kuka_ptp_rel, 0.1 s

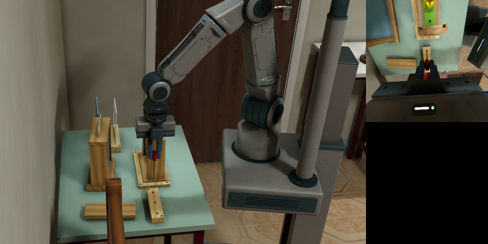R joints -55 12 -27 126 7 44 99, 386 191 164, 0 0 -100, -97 -24 0, 13. Torso joints 496. Camera 264 1414 993, 3 -86 -50, -100 -6 5

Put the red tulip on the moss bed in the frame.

PTP_REL {A1 0.23, A2 -3.09, A3 -0.60, A4 1.65, A5 -1.95, A6 1.07, A7 0.40}
GRIP(8.9)
